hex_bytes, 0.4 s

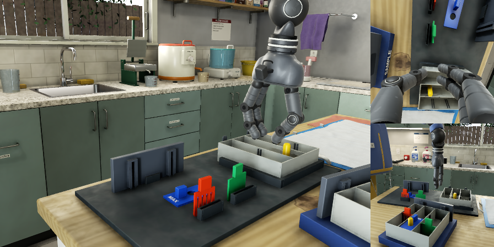R 192 192 699, -5 100 7, -70 -9 71, 23, tips 0 -23 177, 15 22 178, -15 22 178. Camera 333, 0 25 97, 100 -2 0

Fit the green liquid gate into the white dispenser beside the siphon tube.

B5B81680C82880E7B1D9C800800800800800800800800800
